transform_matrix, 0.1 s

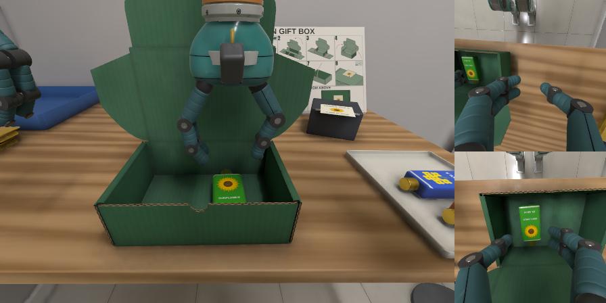R 437 -4 105, 0 1 -100, -3 100 1, 57, tips 0 -37 145, 12 37 147, -12 37 147. L 402 250 172, 1 -14 -99, -2 99 -14, 31, tips 0 25 145, 12 -23 146, -12 -24 146. Base. Head 0 30. Camera 199 0 240, 87 0 -50, 0 -100 0
right matrix: -0.999 -0.032 -0.002 0.437 -0.032 0.999 0.007 -0.004 0.002 0.008 -1.000 0.105; gripper: 0.057; thumb: 0.000 -0.037 0.145; index: 0.012 0.037 0.147; middle: -0.012 0.037 0.147
left matrix: -1.000 -0.017 0.009 0.402 -0.018 0.989 -0.144 0.250 -0.007 -0.144 -0.990 0.172; gripper: 0.031; thumb: 0.000 0.025 0.145; index: 0.012 -0.023 0.146; middle: -0.012 -0.024 0.146
base: 0.000 0.000 0.000
head: -0.001 0.525

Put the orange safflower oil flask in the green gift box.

right matrix: -0.980 -0.198 -0.003 0.432 -0.198 0.980 0.006 -0.054 0.001 0.006 -1.000 0.113; gripper: 0.058; thumb: 0.000 -0.038 0.145
left matrix: -1.000 -0.017 0.008 0.402 -0.018 0.989 -0.144 0.250 -0.006 -0.144 -0.990 0.172; gripper: 0.032; index: 0.012 -0.024 0.146
